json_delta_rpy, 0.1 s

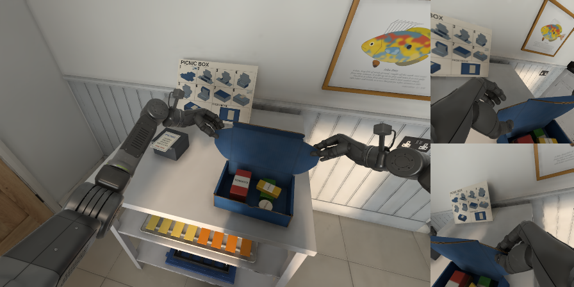R 578 -259 1052, 17 80 -58, 98 -20 0, 0, tips 15 38 124, 22 51 126, 5 50 126, -13 49 121, -28 49 109. L 648 53 1060, -18 -80 -57, -98 21 1, 40, tips 15 -19 125, 22 -74 125, 4 -74 125, -12 -75 121, -28 -77 109. Base. Head 6 41. Camera 78 6 1491, 75 8 -65, 10 -100 0

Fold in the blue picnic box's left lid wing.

{"right": {"position": {"x": -0.4, "y": 0.3, "z": 0.3}}, "left": {"position": {"x": -0.2, "y": -1.7, "z": -0.3}}}
